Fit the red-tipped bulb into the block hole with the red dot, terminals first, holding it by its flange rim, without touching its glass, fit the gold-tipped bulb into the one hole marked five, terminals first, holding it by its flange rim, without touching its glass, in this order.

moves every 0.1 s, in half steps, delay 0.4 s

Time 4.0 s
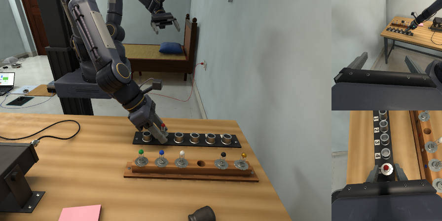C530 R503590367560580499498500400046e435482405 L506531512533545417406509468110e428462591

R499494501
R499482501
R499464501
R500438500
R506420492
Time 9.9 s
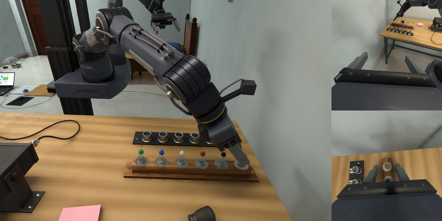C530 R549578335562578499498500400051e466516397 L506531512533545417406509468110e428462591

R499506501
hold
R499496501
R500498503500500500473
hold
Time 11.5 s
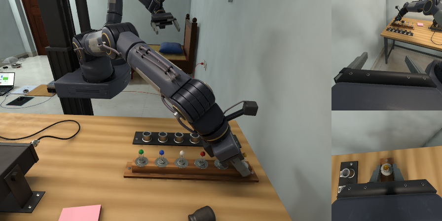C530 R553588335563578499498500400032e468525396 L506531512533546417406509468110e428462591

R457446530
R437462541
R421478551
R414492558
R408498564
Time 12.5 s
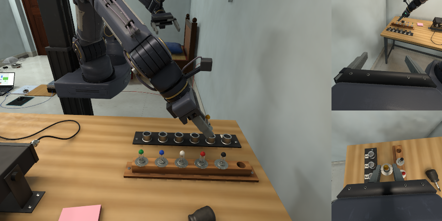C530 R529570351563578498498499400032e450489404 L506531512533546417406509468110e428462591

R443540539e468494498
R469556522e486514477
R487550507e502522473
R496534501e505518482
R499516501e504510490
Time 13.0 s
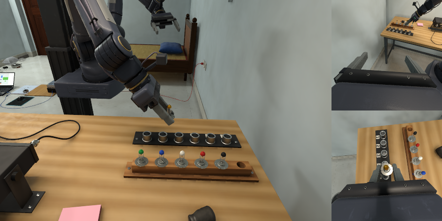C530 R507572365563578498498499400032e434475412 L506531512533545417406509468110e428462591

hold
hold
hold
R499500501
R499504501
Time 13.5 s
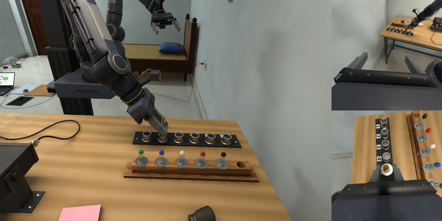C530 R503583367562578499498500400032e433479407 L506531512533545417406509468110e428462591

R499506501
R499508501
R499508501
R499508501
R497508503
R496508501
R497508500
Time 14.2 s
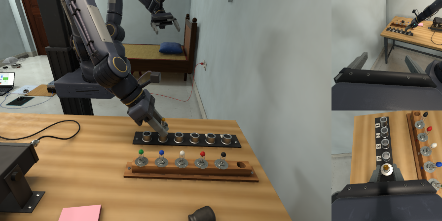C530 R503585367562578499498500400032e433480407 L506531512533546417406509468110e428462591

R500506500
R500506503
R497508503
R499506501
R499502501
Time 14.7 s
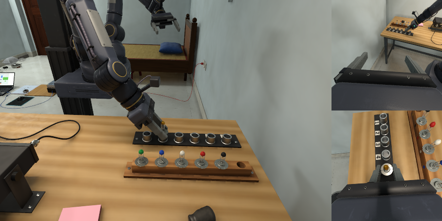C530 R503588367562578499498500400032e433481405 L506531512533545417406509468110e428462591

hold
hold
R499500501501500499512
hold
hold
hold
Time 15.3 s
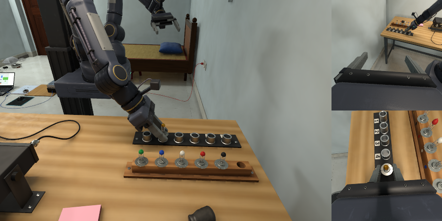C530 R503590367563578499498500400032e434483404 L506531512533545417406509468110e428462591

hold
hold
R497484503500500500510
R497462503
R494438503497500500509
R486418503
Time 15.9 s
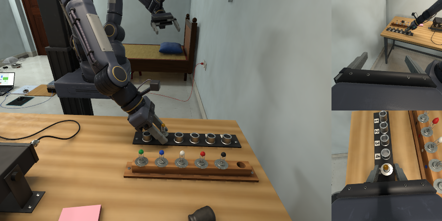C530 R503590367563578499498500400044e434483403 L506531512533546417406509468110e428462591

R472408502500500500508
R455412502
R450426501500500500503
R459446501
R475468502
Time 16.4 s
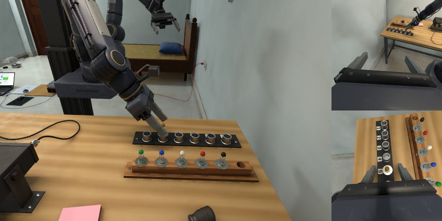C530 R502578367563578498498499400063e431476411 L506531512533546417406509468110e428462591

hold
R499496501
hold
R499498501
hold
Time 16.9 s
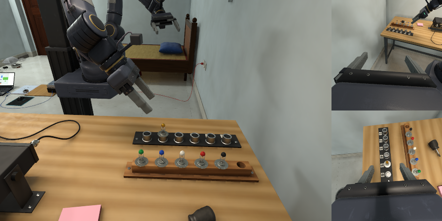C530 R492561367563578498498499400074e425468422 L506531512533545417406509468110e428462591

hold
hold
hold
hold
hold
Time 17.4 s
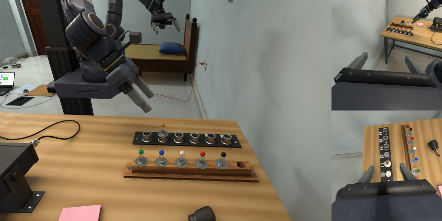C530 R492561367563578499498500400074e425468422 L506531512533545417406509468110e428462591

hold
hold
hold
hold
hold
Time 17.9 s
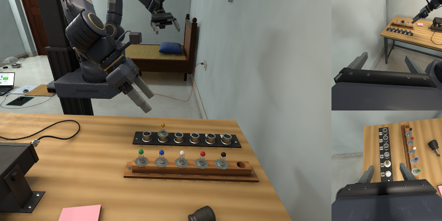C530 R492561367563578499498500400074e425468422 L506531512533545417406509468110e428462591

done
